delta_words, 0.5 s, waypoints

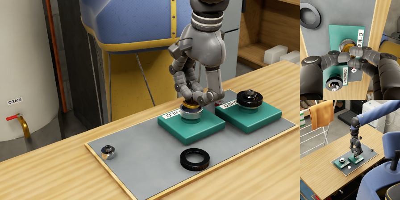R 89 407 727, -8 99 15, -53 -17 83, 0, tips 0 -11 159, 15 8 160, -15 4 158. Camera 494, -1 49 87, 100 3 0

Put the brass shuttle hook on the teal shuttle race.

R down 3 near 2 tipnear 4 cw 7 tipleft 4t500501500i500497498m500501501
